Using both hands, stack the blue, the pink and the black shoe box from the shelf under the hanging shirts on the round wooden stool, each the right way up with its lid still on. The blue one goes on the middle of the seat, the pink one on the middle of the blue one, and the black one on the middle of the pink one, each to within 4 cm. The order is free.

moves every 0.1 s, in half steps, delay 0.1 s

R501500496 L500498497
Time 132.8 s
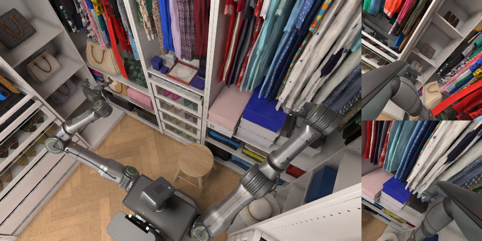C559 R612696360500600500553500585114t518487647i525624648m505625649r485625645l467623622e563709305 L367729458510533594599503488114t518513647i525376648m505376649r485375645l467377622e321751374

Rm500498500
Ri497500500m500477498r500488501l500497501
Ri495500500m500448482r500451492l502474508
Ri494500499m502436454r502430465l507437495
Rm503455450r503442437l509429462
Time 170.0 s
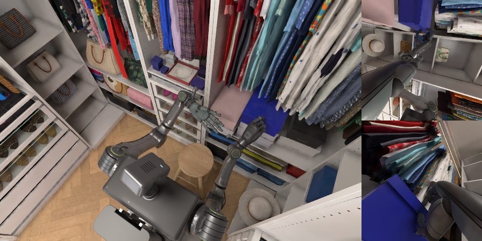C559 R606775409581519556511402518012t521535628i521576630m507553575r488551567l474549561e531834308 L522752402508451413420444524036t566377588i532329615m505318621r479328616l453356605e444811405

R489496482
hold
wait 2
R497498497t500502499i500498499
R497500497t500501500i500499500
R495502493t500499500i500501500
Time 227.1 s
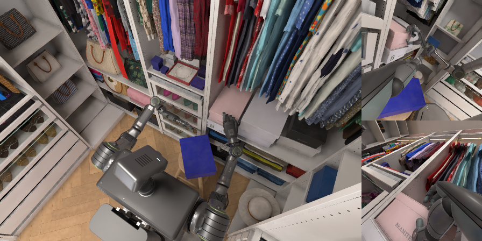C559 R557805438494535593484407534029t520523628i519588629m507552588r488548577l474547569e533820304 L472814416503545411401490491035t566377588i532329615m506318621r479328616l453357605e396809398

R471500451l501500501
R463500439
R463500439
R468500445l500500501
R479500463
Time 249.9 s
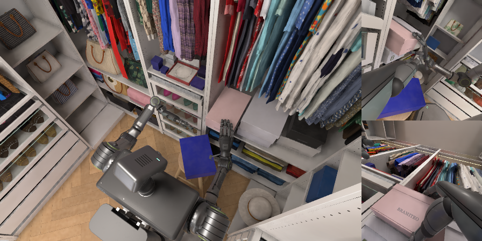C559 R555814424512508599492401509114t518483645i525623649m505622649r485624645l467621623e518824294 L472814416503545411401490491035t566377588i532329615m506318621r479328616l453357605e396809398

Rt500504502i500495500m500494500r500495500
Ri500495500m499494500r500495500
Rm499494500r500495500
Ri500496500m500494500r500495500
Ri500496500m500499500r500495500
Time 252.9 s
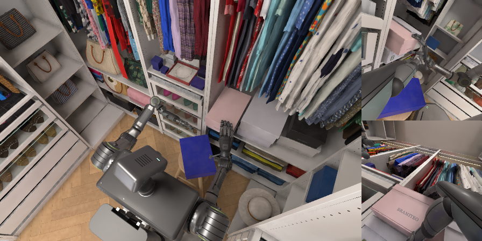C559 R555814424512508599492401509105t519488647i525612650m505611649r485609644l468618625e518824295 L472814416503545411401490491035t566377588i532329615m506318621r479328616l453356605e396809398

hold
hold
Rr501495501l500498501
Rm500490499
Rr501494500
Rt497534504r500495500l499499500
hold
Rr500494500
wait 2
Rm501490500l500499501
hold
Rt497533504
Ri500482501l500502499
Rl500503499
Rt498532504
hold
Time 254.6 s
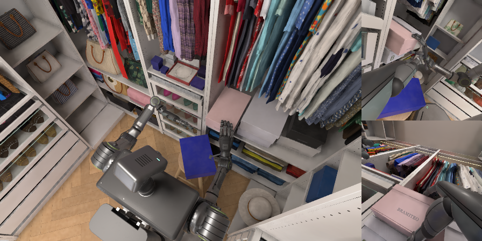C559 R555814424512508599492401508105t518489647i525612649m505611649r485609645l468619624e518824295 L472814416503545411401490491035t566377588i532329615m506318621r479328616l453356605e396809398

Rl499499500
hold
Rl499499501
Rl499499501
hold
Rm500489499l500501500
Rl499500500
Rl500501500
Rt499532504l499503498
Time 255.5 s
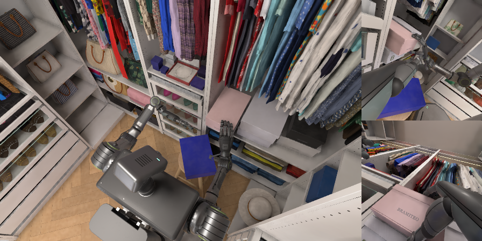C559 R555814424512507599492401508105t518489647i525612649m504611649r485609645l467619624e518824295 L472814416503545411401490491035t566377588i532329615m506318621r479328616l453356605e396809398

Rl500499500
Rl500497502
Rl500496502
Ll500501501
Rl499500500
Ll499497496
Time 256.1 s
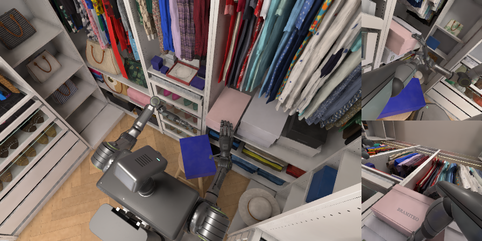C559 R555814424512508599492401508105t518489647i525612650m504611649r485609645l467617626e518824295 L472814416503545411401490491035t566377588i532329615m506318621r479328616l453358606e396809398

Rl499501500
Rt499531504l500501499
hold
Rl500497501 Ll500497496
Rl499496502
hold
Rm500490500l500497501
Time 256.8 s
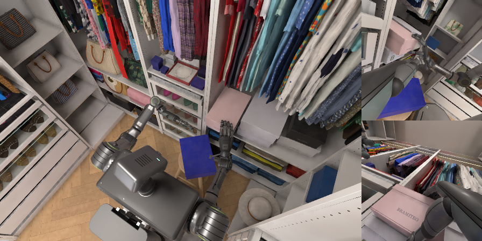C559 R555814424512507599492401508106t519488647i525612650m504610649r485608645l467616626e518824295 L472814416503545411401490491035t566377588i532329615m506318621r479328616l453356605e396809398

Rl500498501
Rt498532505
hold
R498496496497500503500l500499500 L505498497
R496490489496498505500 L513498498498500499500
R492486472496496505500 L524496497496500499500
R491488455496492505500t498533505m501491499l500498501 L534496498494500498500
R487492438496490505500 L545496494494500498500
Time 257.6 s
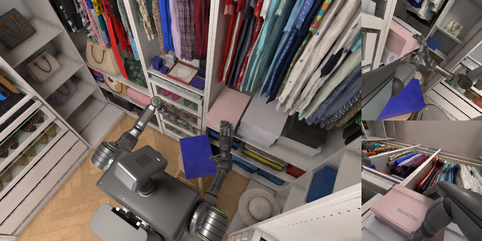C559 R554812422511509599493401510107t519486647i525611650m504610650r485608645l467616626e517825293 L475814417504544410401491491035t566377588i532329615m506318621r479328616l453356605e398809398

R485494429497488503500 L552498492491500498500
R485498429499488502500l499500500 L553498491491500498500
R484498436499490502500 L552498489490500496500
R484500449499492502500r501494501 L545498489490500496500
R485498460 L540498487491500498500
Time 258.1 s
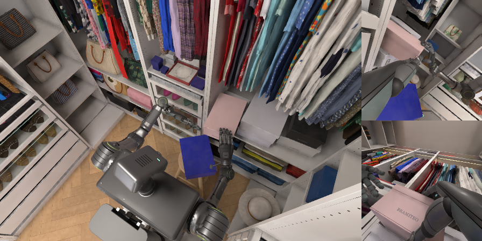C559 R550812407503510599492401511106t519487647i525611650m505610649r485608645l467617626e513827281 L486814415504537407401492492035t566377588i532329615m506318621r479328616l453356605e408809398

R490498475r501495500 L529500488494500498500
R495498488499498502500r501496500 L521498489496500499500
R495498496l500499500 L512498492497500497500m500498499
Rt501533505r501495500 L509498492m500497497
hold
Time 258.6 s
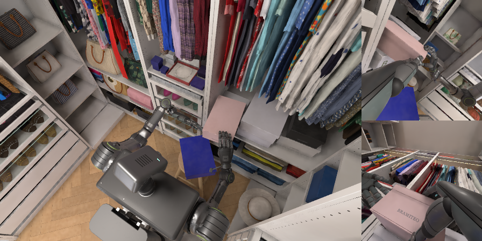C559 R549812403502510599492401510107t516486646i524611650m504610649r486609645l466617625e511827276 L491814414506533406401493491033t566377588i532329615m504322626r479328616l453356605e413810397

Rt502533505r500495500 L505498494m501496496
Rt503533506m500491500l500498501 Lm502494494
Ri500484501 Lm502493493
Lm502494494
Rt504534506l500499500 Lm502494493
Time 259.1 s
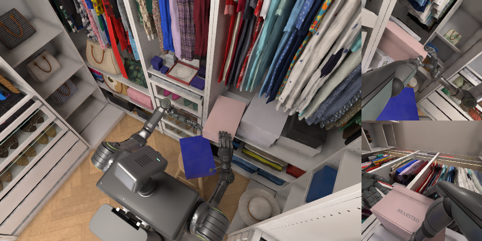C559 R549812403502510599492401510108t516485646i524611650m504610649r485608645l466617626e511827276 L491814414507533406401494490033t566377588i532329615m504322627r479328616l453356605e412810396

Lm502493492
Lm502493491
Lm501492490
Rl500499501
Lm501491488
Rl500499500 Lm501490487
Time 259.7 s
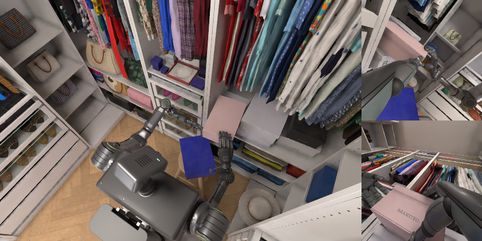C559 R549812403502510599492401510107t517486646i523611650m504610649r485608645l466616626e511827276 L491814414507533406401494490034t566377588i532329615m505320625r479328616l453356605e412810396

Rt504533505i501483501l500502499 Lm502490487
Rt505533505l499507497 Lm502492490
Rt505532505i501482501r501494501l499508496
Rl499500500
Lm503493491
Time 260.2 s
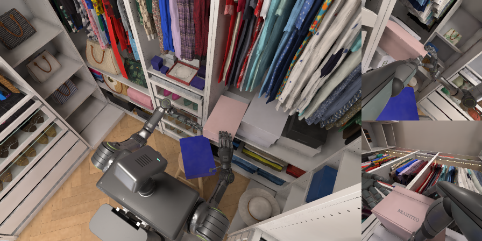C559 R549812403502510599492401510106t517488647i524612650m503611649r485609645l466623622e511827276 L491814414507533406401493491036t566377588i532329615m504317620r479328616l453356605e412810396

Rt505531505r500495500l500499500 Lm503493491
Rt506531505l501502499
Lm503494493
Rr500494501l500502499 Lm504494493
Rl500499501 Lm504495494
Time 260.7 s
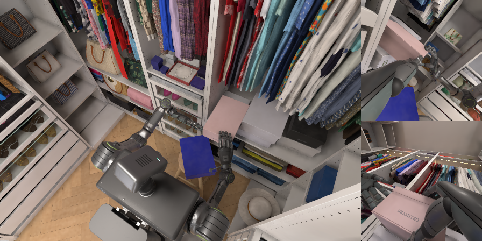C559 R549812403502510599492401510106t517488647i524612650m503611649r485609645l467624622e511827276 L491814414507533406401493491037t566377588i532329615m504315618r479328616l453356605e412810396

Rl500497502
Rr500495500 Lm504496494
Rt506531505l499499501
Rl499498501 Lm504497495
Rr500494500 Lm504497496
Rl499501499 Lm505498497
Rl499503498 Lm505499497
Rl501503498
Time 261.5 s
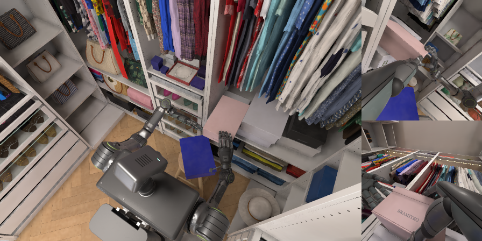C559 R549812403502510599492401510106t518487647i524612650m504611649r485609645l466621623e511827276 L491814414507533406401493490037t566377588i532329615m504314618r479328616l453356605e412810396

Rt505530505l501502499 Lm505499497
Lm505498496
Lm505499497
Lm505498495
Lm505500497l500501501
Lm505497494l499498497
Lm505498494l499497496
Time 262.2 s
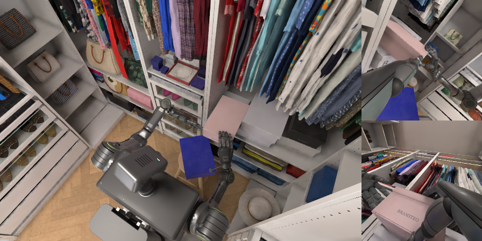C559 R549812403502510599492401510106t518487647i524612650m504611649r485609645l467624621e511827276 L492814414507533406401493490037t566377588i532329615m505315619r479328616l453357605e412810396

Lm505496493
Lm505499496
Lm505499498
Lm505500499
Lm505500501
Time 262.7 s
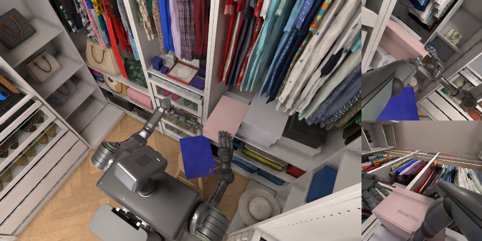C559 R549812403502510599492401510106t518487647i524612650m504611649r485609645l467624621e511827276 L491814414507533406401493490037t566377588i532329615m505315615r479328616l453356605e412810396

Lm505500501
L502496494m505500502
Lm505500502
Lm505501502
Lm505501502
Lm505501502
Lm505501503
Rt505530505
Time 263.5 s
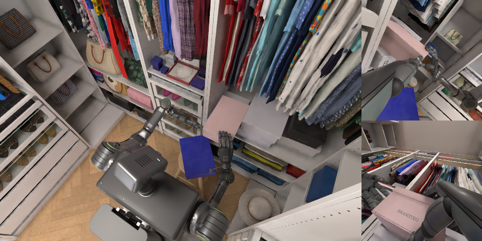C559 R549812403502510599492401510106t518487647i524612650m504611649r485609645l467624621e511827276 L492814414507533406401493490036t566377588i532329615m505316618r479328616l453356605e412810396

Lm505502503
Lm505503503
Lm505502503
Rt505529505m502490499 Lm505503503
hold
Rm501490500r500494501 Lm504507507
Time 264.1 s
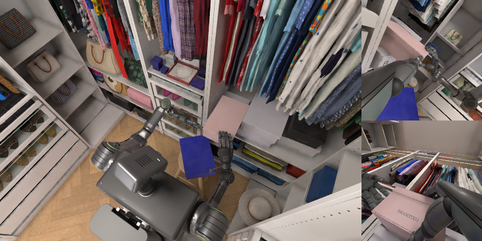C559 R549812403502510599492401510106t518487647i524612650m504611649r485609645l467624621e511827276 L492814414508533406401493490036t566377588i532329615m505316621r479328616l453356605e412810396

R495496496 L495494488m504501500
R489490485 L486488477
R481486464499498502500t504529505r500495500 L476484458m503496495
R475482446499496502500 L469480438500504500500m503496494
R471482430499492502500 L466480417m502495493
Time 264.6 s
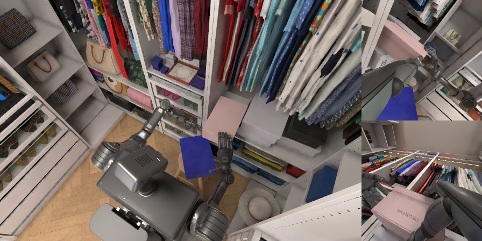C559 R547811400501511599492401511106t519487647i524612650m504611649r485609645l467624621e509827274 L490812411507533406401493491033t566377588i532329615m507322628r479328616l453356605e410811394

R469484420502490501500 L465482403500500500500m502495492
R469488414502490501500t500529505r500495500 L463488396500498500500m501495491
R469492414503488500500 L462492392500496500500m501495491
R467496416503486500500t499529505 L460496391497496500500m501495491
R467500416503486500500 L459500392497494500500m501495493
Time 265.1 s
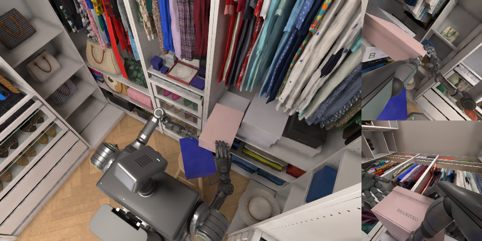C559 R541809383495512599493401512106t521487647i524612650m504610649r485608645l467624621e502826259 L482810391509534406401492488034t566377588i532329615m507320623r479328616l453356605e401820378

R466506417503486500500m501491499 L458506394497492500500m500493490
R462512422503484500500t498529505 L455512397500492500500m500493491
R460520428503482500500 L451520398498492499500m500499500
R456532435501482498500t498529505 L447530406500490500500m500503505
R451548449501480498500m501490500 L441544419499490502500m500504506
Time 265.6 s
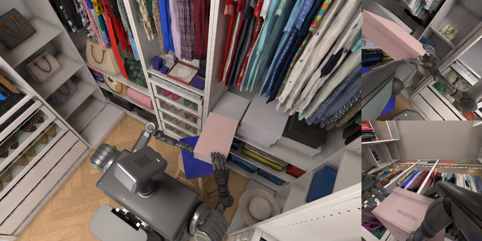C559 R533811365485511598492401510106t519487647i524611650m504610649r485609645l467624621e498824245 L473812368515533407402492481038t566377588i532329615m506312612r479328616l453356605e392826353

R448564471500480500500 L439560436499488502500m499502504
R451576495499478502500 L443574458499488502500m499503505
R459584517500478500500r501495500 L452584479499488502500m499501502
R471582530500478500500 L466584494499488502500m500501502l500501501
R484576534502480501500m501491499 L480578498499488502500m500500501l500498497
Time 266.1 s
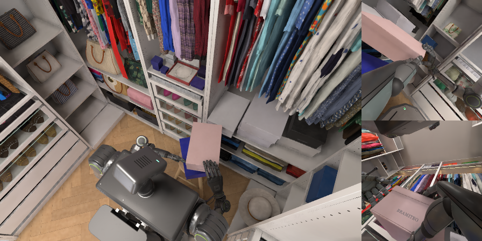C559 R522825360471511595490401509107t519486647i525611650m505610650r485608645l467624621e497824245 L461825355524532408404491472035t566377588i532329615m505318621r479328616l453356605e378825330

R496562529502482501500 L493564496500488503500
R503550518501486498500 L502550491502490501500l499496495
R504532511501490498500 L504532490502492501500m499499499
L504516493
Lm500500499
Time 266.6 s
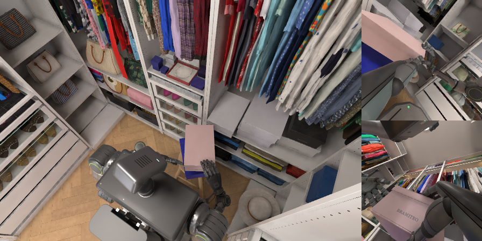C559 R520839365459511591489401507107t519486647i525611650m505610650r486608645l467624621e506826255 L459839355531532410407490464035t566377588i532329615m505318622r479328616l453356605e375823322

Lm500500499
Lm501500499
R501498498m500491499 Ll500501501
Ll500498497
hold
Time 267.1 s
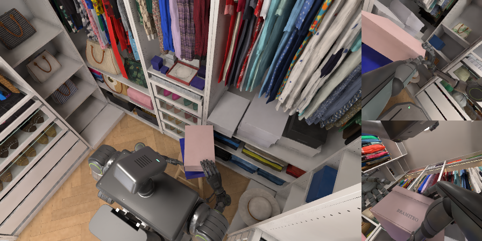C559 R520840366458512590489401508106t519486647i525611650m505610650r486608645l467624621e507827255 L460840355532532411408490463035t566377588i532329615m505318621r479328616l453357605e375823322

R498498499 Ll499496495
L498500499
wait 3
Ri499482501
Lm500500501
hold
hold
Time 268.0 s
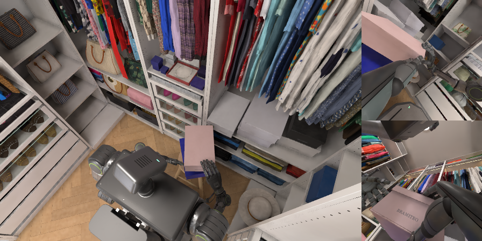C559 R520840366458512590489401508106t519487647i525611650m505610650r486608645l467624621e507827255 L459840355532532411408490463036t566377588i532329615m505317621r479328616l453356605e375823322

Lm500499498
Lm500501501l500501501
Lm501500500l500498497
hold
Lm500499499l499496495
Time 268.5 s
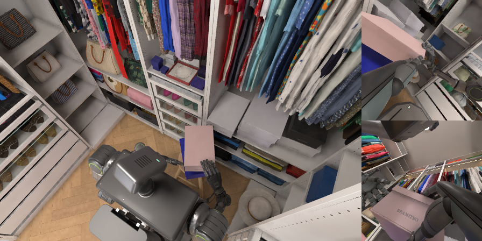C559 R520840366458512590489401508106t519486647i524611650m505610650r486608645l467624621e507827255 L459840355532532411408490463035t566377588i532329615m505318622r479328616l453358607e375823322

Lm500499498
Lm500499498
hold
Lm501500500
Lm500501500
Lm500501501
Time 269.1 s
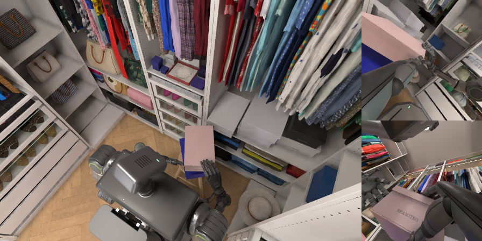C559 R520840366458512590489401508106t519487647i524611650m505610650r486608645l467624621e507827255 L459840355532532411408489463036t566377588i532329615m505317620r479328616l453356605e375823322

hold
hold
Lm500501501
Lm500500501l500501501
Ll500498497
Rr500495500 Lm500499500
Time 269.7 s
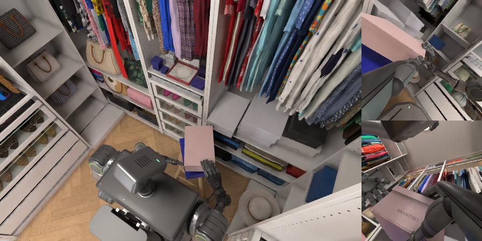C559 R520840366458512590489401508106t519487647i524611650m505610650r486608645l467624621e507827255 L459840355532532411408490463035t566377588i532329615m505318622r479328616l453358606e375823322

Lm500499499l499496495
Lm500500499
Rt499529505 Lm500498497
Lm500498497
Lm500497496
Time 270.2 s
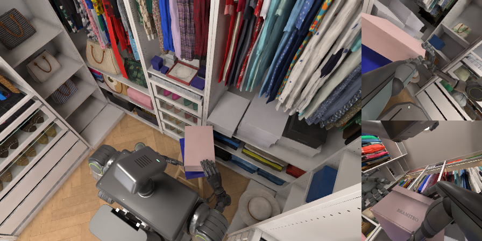C559 R520840366458512590489401508106t519487647i524611650m505610650r485608645l467624621e507827255 L460840355532532411408490463035t566377588i532329615m505319624r479328616l453356605e375823322

Lm500498498
Lm500497496
hold
hold
hold
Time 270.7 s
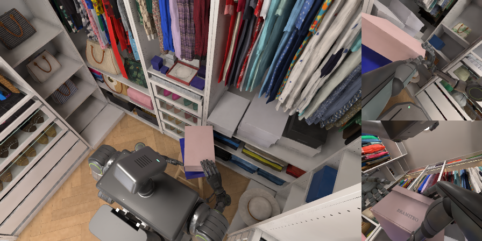C559 R520840366458512590489401508106t519487647i524611650m505610650r485608645l467624621e507827255 L460840355532532411408490463034t566377588i532329615m505320625r479328616l453356605e375823322

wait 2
Ll500501501
Ll500498497
hold
R504506495503496500500 L506506490500498500500l499496495
R509518492504492501500 L513518479501496498500
R518538489506486500500t498529505r501495500 L522540466503492500500
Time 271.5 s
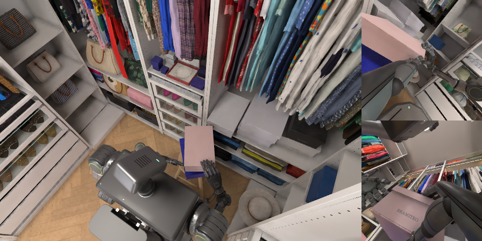C559 R520841365457512589488401507106t519487647i524611650m505610650r485608645l467624621e509827256 L460841353533532411408490462034t566377588i532329615m505320625r479328616l453356605e377823320

R523556489507484501500 L524558457504490501500m500498496
R522572490507484501500 L525572456506488502500m501497496
R519580490507484501500i500483501 L521578460506490502500m501497495
R515578492506488500500t500530505 L516578469
R511572494503490500500 L510572479m500496494
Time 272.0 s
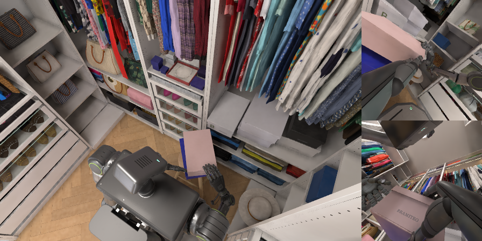C559 R525857363447507584489401501106t518486647i525611650m505610650r486608645l467624621e525827268 L466857345539535415411490455034t566377588i532329615m505321626r479328616l453356605e385822307

R505558497 L505560488m500496493
R501546498 L501548496m500496494
R500536500 L498538499m500496494l500501501
R500528500 L500530500m500496493l500498497
R500520500 L500522500m500499498
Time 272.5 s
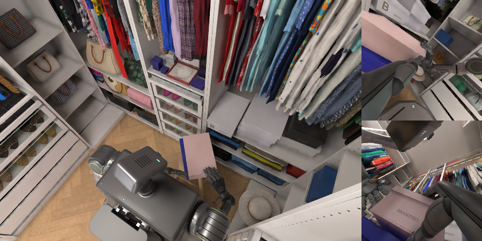C559 R526867362445507583489401501106t518487647i525611650m505610649r486608645l467624621e532826278 L467867344539535415411490455034t566377588i532329615m505320625r479328616l453358606e386823308

R498516499i500482501 L500514500m500500499
R497510500t500529505 L498508499m500496495
Lm500495495
Lm500496496
Ri499482501 Lm500497496
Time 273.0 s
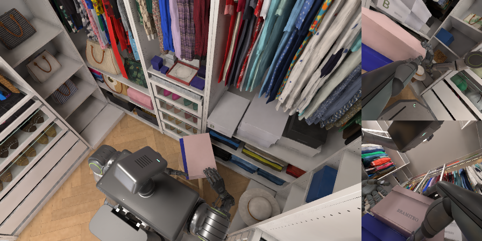C559 R526869362445505583490401499106t519487647i525611650m505610649r486608645l467624621e536824285 L467870344539535415411490455034t566377588i532329615m505320625r479328616l453357606e387823309

hold
Lm500497495
Lm500496494
Ri500481501 Lm500495493
L499500502m500495492
Lm499495492l499497496
Lm499495491
Lm500494490
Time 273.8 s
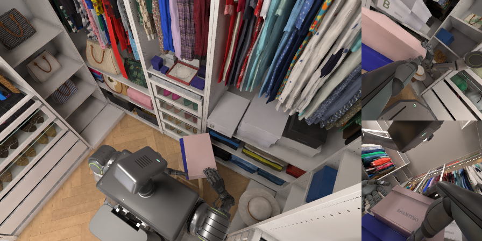C559 R525869362445505583490401499106t519487647i525612650m505610649r486608645l467624621e536824285 L467870344539535415411490455034t566377588i532329615m505320625r479328616l453357605e387823309

Lm500494489
Lm500496492
Lm500495492
hold
Lm501496495
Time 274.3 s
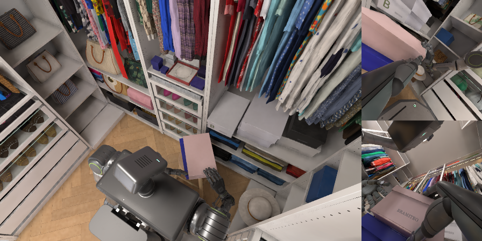C559 R526869362445505583490401499106t518487647i525612650m505610649r486608645l467624621e536824285 L466870344539535415411490455036t566377588i532329615m504317616r479328616l453357605e387823309

Lm501496497
Rt501529505
Lm501497498
Lm501497498
hold
Lm501498498
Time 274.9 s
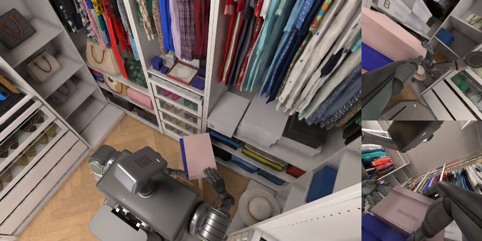C559 R526869362445505583489401499106t518487647i525612650m505610649r486608645l467624621e536824285 L466870344539535415411490455036t566377588i532329615m505316618r479328616l453357605e386823309

Lm501498498
Rr500495501
Lm501498499
hold
Rt502529505r500496500 Lm502499499
Lm502499499
hold
Rr500495500 Lm501499499
Lm501499499
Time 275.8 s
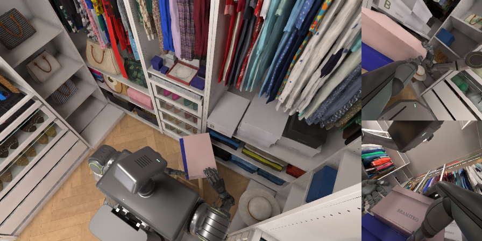C559 R526869362445505583489401499106t518487647i525612650m505610649r485609645l467624621e536824285 L466870344540535415412490454036t566377588i532329615m505317620r479328616l453357605e386823309

Rm500491500 Lm501499500
hold
Lm501500500
Lm501503503
Lm501499498
Ri499481501
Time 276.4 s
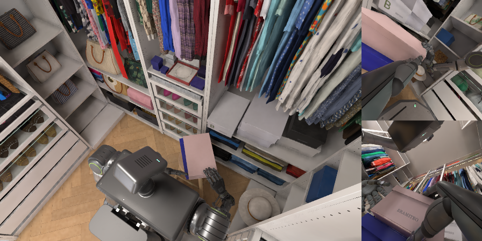C559 R526869362445505583489401499106t519487647i525612650m504610649r485608645l467624621e536824285 L466870344540536415412490454035t566377588i532329615m505319624r479328616l453357605e386823309

Rm500491499
Rr501495501 Lm500495493
Ri500481501 Lm500495493
Rt500529505 Lm500495492
Rr500496500 Lm499494491
Lm499494491
Lm499494490
Lm500495490
Lm500495490
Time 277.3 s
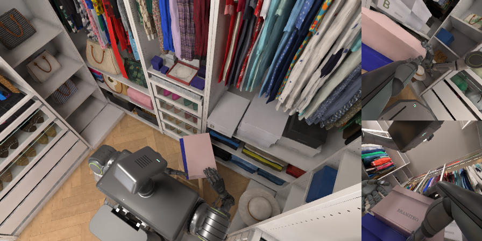C559 R526869362445505583489401499106t518487647i524612650m504611649r485609645l467624621e536824285 L466870344539535415411490455035t566377588i532329615m505319624r479328616l453357605e387823309

Lm500497493
Lm500496493
Lm500496496
hold
Lm500497498
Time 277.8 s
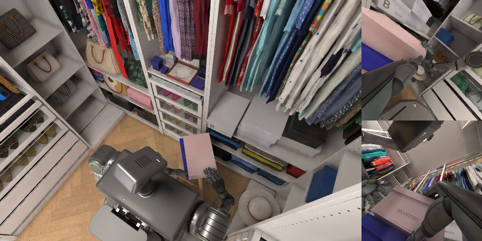C559 R525869362445506583489401500106t518487647i524612650m504611649r485609645l467624621e536824285 L466870344539535415411490455036t566377588i532329615m505317617r479328616l453357605e387823309

hold
Rt500517504i500488501m500494500r500497500 L496496499m501497498
Rt500503501i500498500m500499500r500499500 L483490498m501497499
Rt500500499i500501500m500501500r500501500 L467484495m501498499
Rt500501500l500501499 L450478493m500501503
Rt500501499i500501500m500501500r500501500l500502499 L443476492m500503504
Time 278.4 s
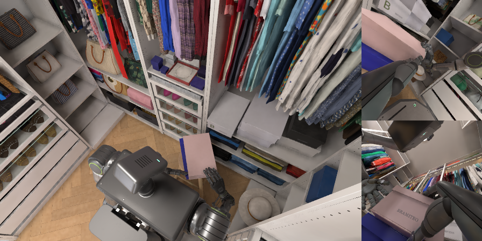C559 R525870362445506583489401500110t519485646i524613649m504612649r485610645l467624621e536825285 L464869344539536415411490455037t566377588i532329615m506314616r479328616l453357605e384822309

Rt499499499m500501500r500502500 L447476494m500503504
R498500493t499496497i500504500m500504500r500504500l500504497 L461482495
R497500476t499492495i500511498m500510500r500511500l500507495
R490494460t499490494i500515495m501516497r500517497l501506495 L491496498
R483480450t500493496i501512495m501515495r500517495
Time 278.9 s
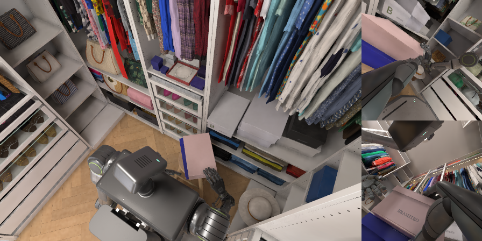C559 R525870361445507583489401501114t518481643i524619649m504617649r485615645l467628619e535825283 L454865343539536415411490455036t566377588i532329615m505317621r479328616l453357605e375820307

R472464457t500497499l500504496
R463446473t501501501l499503498
R463438494t502502502m500501500l499501500
R470452516t501502502
R481470534t501502501l500497502
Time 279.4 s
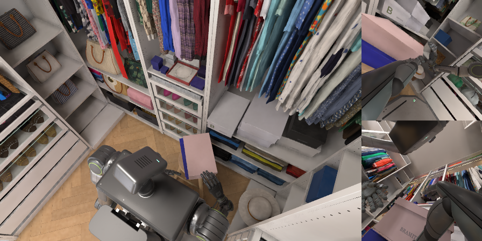C559 R519862354445508583488401501114t519476641i525631644m505632644r485632640l467635613e522827264 L454865343539535415411490455036t566377588i532329615m505317621r479328616l453356605e375820307

R489488543t499503501l500497502
R493496547t499503501l500497502
R493498544l500498502
R494498540t498503501
hold
